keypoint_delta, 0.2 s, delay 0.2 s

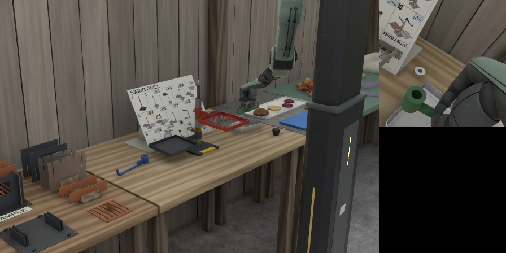R 285 773 2492, -12 99 -7, -72 -3 70, 0, tips 21 44 148, 23 66 150, 8 54 76, -13 52 67. Base. Camera 887, 0 33 94, 100 0 0

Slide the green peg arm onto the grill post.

R495494495503501497497500504t506526490i504473488m500500500r500500500 B500500500
